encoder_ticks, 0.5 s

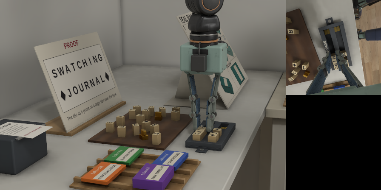R joints 5 27 33 127 -27 33 -49, 374 154 44, 0 0 -100, -99 -14 0, 17. Torso joints 317. Camera -37 1144 377, 49 -84 -24, -87 -49 -3
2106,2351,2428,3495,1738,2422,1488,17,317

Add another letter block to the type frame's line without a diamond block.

2104,2352,2426,3496,1736,2419,1490,32,317
